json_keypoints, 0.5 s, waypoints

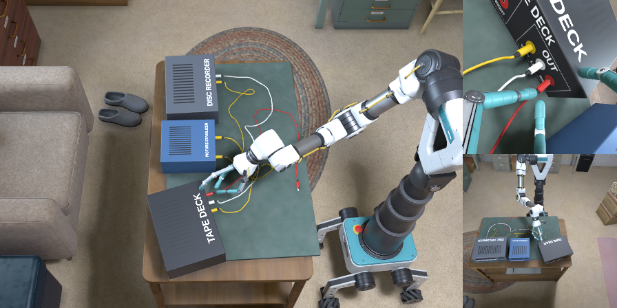R 722 -76 73, 61 14 -78, 57 -76 31, 48, tips 0 -12 197, 61 33 199, -9 5 197. Base. Camera 795 769 1785, -7 -50 -86, -99 10 2
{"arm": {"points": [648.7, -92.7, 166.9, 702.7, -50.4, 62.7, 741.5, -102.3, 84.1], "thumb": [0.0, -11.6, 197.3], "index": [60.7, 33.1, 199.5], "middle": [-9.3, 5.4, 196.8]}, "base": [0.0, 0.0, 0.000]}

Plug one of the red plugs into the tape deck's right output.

{"arm": {"points": [646.9, -94.6, 159.4, 708.2, -57.0, 59.7, 738.3, -97.8, 77.3], "thumb": [0.0, -11.4, 197.5], "index": [49.8, 28.7, 200.3], "middle": [-9.2, 5.4, 196.9]}}
